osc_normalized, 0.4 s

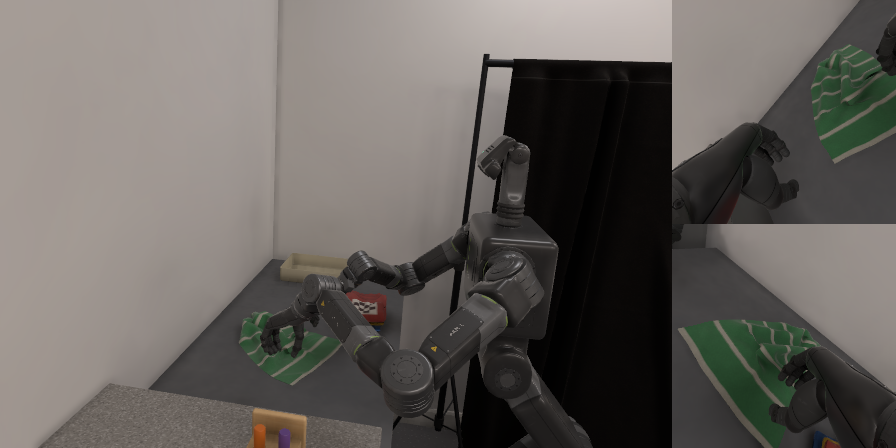R 480 -80 92, 0 0 -100, 100 -4 0, 35, tips 15 22 124, 21 72 126, 4 71 125, -13 72 122, -28 74 109. L 529 183 140, 0 0 -100, -94 34 0, 35, tips 15 -22 124, 21 -71 125, 4 -72 125, -12 -72 121, -28 -74 109. Base. Camera 258 1221 760, 15 -96 -26, -98 -17 6

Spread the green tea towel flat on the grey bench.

[-0.095, -0.164, -0.035, 0.003, -0.007, -0.088, 0.28, 0.000, 0.000, 0.000, 0.000, 0.000, 0.000, 0.000, 0.000, 0.000, 0.000, 0.000, 0.000, 0.000, 0.000, 0.000, 0.027, -0.206, -0.201, -0.005, -0.006, -0.066, 0.29, 0.000, 0.000, 0.000, 0.000, 0.000, 0.000, 0.000, 0.000, 0.000, 0.000, 0.000, 0.000, 0.000, 0.000, 0.000, 0.000, 0.000, 0.000]
